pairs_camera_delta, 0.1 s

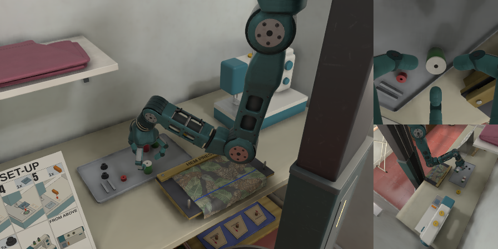R -137 125 1112, 2 83 55, 75 35 -56, 53, tips 0 -35 141, 30 17 140, -31 18 140. Base. Camera 771, -2 -83 -55

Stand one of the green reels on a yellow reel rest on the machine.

position x=+1 y=+10 z=+7 rotation rx=+0.0 ry=+0.0 rz=+0.1 grip=-10 thumb thumb_x=+0 thumb_y=+6 thumb_z=-4 index index_x=-4 index_y=-2 index_z=-3 middle middle_x=+4 middle_y=-3 middle_z=-4 | base forward=+0 left=+0 turn_left=+0.0
